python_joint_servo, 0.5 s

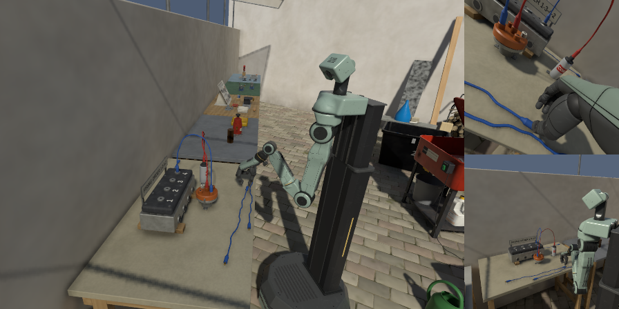R joints 47 -1 142 12 -106 -13, 385 -241 53, -1 0 -100, 89 -46 -1, 27, tips 19 33 149, 31 79 150, 8 79 150, -13 48 79. Torso joints 593. Base. Camera 887 1122 870, -26 -88 -40, -96 27 4
arm.servo_j([0.821, -0.012, 2.483, 0.211, -1.852, -0.226])
arm.gripper.move(0.027)
arm.move_thumb(0.019, 0.033, 0.149)
arm.move_index(0.031, 0.079, 0.150)
arm.move_middle(0.008, 0.079, 0.150)
arm.move_ring(-0.013, 0.048, 0.079)
torso.move(0.593)
base.move(0.000, 0.000, 0.000)

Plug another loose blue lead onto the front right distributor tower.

arm.servo_j([0.786, -0.055, 2.419, 0.192, -1.742, -0.219])
